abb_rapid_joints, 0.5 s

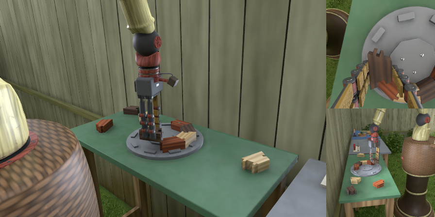R joints -10 17 39 101 0 23 -100, 500 87 83, 0 0 -100, 94 35 -1, 46. Torso joints 310. Base. Camera -9 -478 416, 67 67 -33, 70 -72 -5
MoveAbsJ [-10.4,16.7,39.3,100.8,-0.1,23.3,-100.2], vmax, fine, tool0;
g_MoveTo 45.7;
Set_torso [310.2];
Set_base [0.0,0.0,0.0];

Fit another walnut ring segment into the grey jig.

MoveAbsJ [-10.2,18.2,40.0,99.9,-0.2,21.9,-99.7], vmax, fine, tool0;
g_MoveTo 36.2;
